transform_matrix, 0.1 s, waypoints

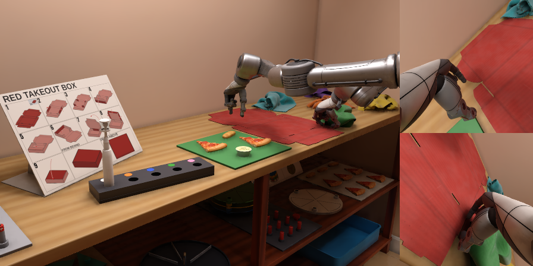R 616 -149 890, -1 -41 -91, 100 4 -3, 21, tips 16 25 122, 17 77 123, 7 47 80, -11 44 71. L 870 152 953, -10 2 -99, -98 20 10, 46, tips 12 -8 133, 16 -94 134, 7 -47 80, -11 -43 72. Base. Camera -224 1346 1360, 71 -64 -30, -67 -74 0
right matrix: -0.048 0.999 -0.010 0.616 0.913 0.040 -0.406 -0.149 -0.405 -0.028 -0.914 0.890; gripper: 0.021; thumb: 0.016 0.025 0.122; index: 0.017 0.077 0.123; middle: 0.007 0.047 0.080; ring: -0.011 0.044 0.071
left matrix: -0.196 -0.975 -0.100 0.870 -0.981 0.195 0.020 0.152 0.000 0.102 -0.995 0.953; gripper: 0.046; thumb: 0.012 -0.008 0.133; index: 0.016 -0.094 0.134; middle: 0.007 -0.047 0.080; ring: -0.011 -0.043 0.072
base: 0.000 0.000 0.000

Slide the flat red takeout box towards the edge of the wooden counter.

right matrix: -0.049 0.999 -0.009 0.616 0.916 0.041 -0.400 -0.155 -0.399 -0.028 -0.917 0.890; thumb: 0.015 0.025 0.122
left matrix: -0.184 -0.979 -0.093 0.870 -0.983 0.183 0.020 0.152 -0.003 0.095 -0.996 0.953; index: 0.016 -0.093 0.135; middle: 0.007 -0.047 0.081; ring: -0.011 -0.044 0.071
